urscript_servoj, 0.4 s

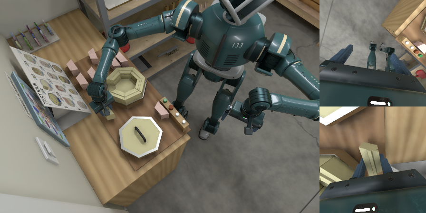R joints 74 53 -79 71 -98 85 127, 536 -392 883, 0 0 -100, 94 -33 -1, 39. L joints 105 53 -85 118 -74 100 -113, 380 201 1075, 0 0 -100, 0 -100 0, 110. Torso joints 395. Base. Camera 831 69 1872, -41 -21 -89, -48 88 2
servoj([1.2970, 0.9241, -1.3854, 1.2427, -1.7102, 1.4881, 2.2191]) # right
rq_move(164) # right
servoj([1.8282, 0.9212, -1.4854, 2.0544, -1.2940, 1.7522, -1.9760]) # left
rq_move(0) # left
set_torso([0.395])
set_base([0.000, 0.000, 0.0000])

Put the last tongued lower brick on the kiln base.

servoj([1.4268, 1.0280, -1.3443, 1.3887, -1.6622, 1.6625, 1.7477]) # right
rq_move(187) # right
set_base([0.000, 0.000, -0.0001])
